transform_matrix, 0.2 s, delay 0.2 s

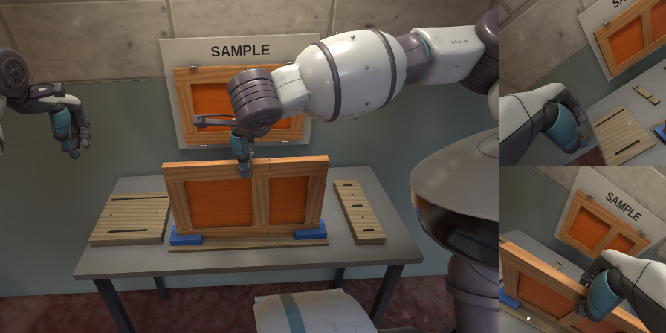R 629 218 262, 2 1 -100, 100 -6 2, 26, tips 21 34 153, 30 80 155, 6 80 154. L 679 611 315, 0 0 -100, -100 5 0, 22, tips 21 -37 153, 30 -79 154, 6 -79 154. Base. Camera 16 248 705, 81 -6 -59, -9 -100 -3
right matrix: 0.056 0.998 0.018 0.629 0.998 -0.056 0.009 0.218 0.010 0.017 -1.000 0.262; gripper: 0.026; thumb: 0.021 0.034 0.153; index: 0.030 0.080 0.155; middle: 0.006 0.080 0.154
left matrix: -0.053 -0.999 -0.005 0.679 -0.999 0.053 0.002 0.611 -0.002 0.005 -1.000 0.315; gripper: 0.022; thumb: 0.021 -0.037 0.153; index: 0.030 -0.079 0.154; middle: 0.006 -0.079 0.154
base: 0.000 0.000 0.000

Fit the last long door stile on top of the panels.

right matrix: 0.056 0.998 0.018 0.628 0.998 -0.056 0.009 0.216 0.010 0.017 -1.000 0.286; gripper: 0.041; thumb: 0.021 0.026 0.153; index: 0.030 0.090 0.155; middle: 0.006 0.090 0.154
left thumb: 0.021 -0.036 0.153
